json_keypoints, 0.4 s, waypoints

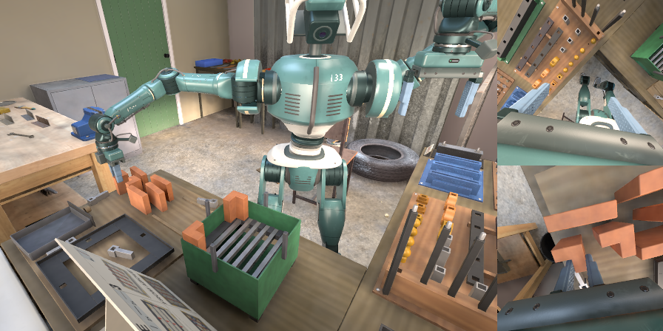R 213 -687 80, 0 0 -100, 56 83 0, 21. L 339 241 395, 0 0 -100, 0 -100 0, 110. Base. Camera 972 -78 574, -87 -14 -48, -14 99 -2
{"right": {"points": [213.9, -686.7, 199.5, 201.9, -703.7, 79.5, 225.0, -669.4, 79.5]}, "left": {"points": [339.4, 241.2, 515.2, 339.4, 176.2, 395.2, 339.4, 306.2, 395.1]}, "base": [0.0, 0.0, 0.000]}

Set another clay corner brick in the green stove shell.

{"right": {"points": [217.6, -681.4, 289.8, 211.6, -689.9, 169.9, 223.0, -672.9, 169.8]}, "left": {"points": [339.6, 241.3, 515.0, 339.6, 176.2, 395.0, 339.6, 306.2, 394.9]}, "base": [-0.2, -0.2, 0.000]}
